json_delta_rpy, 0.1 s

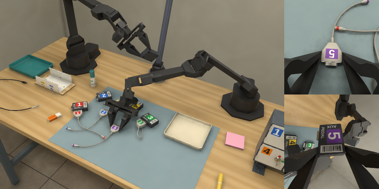R 219 -7 276, 12 78 -61, -16 62 77, 49. L 449 -45 14, 52 -7 -85, -15 -99 0, 39. Camera 1156 304 828, -74 -25 -62, -35 94 4

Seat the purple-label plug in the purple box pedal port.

{"right": {"position": {"x": -0.8, "y": -0.6, "z": -1.6}, "rotation": {"roll": -0.3, "pitch": -1.2, "yaw": 1.2}, "grip": 0.59}, "left": {"grip": 0.44}}
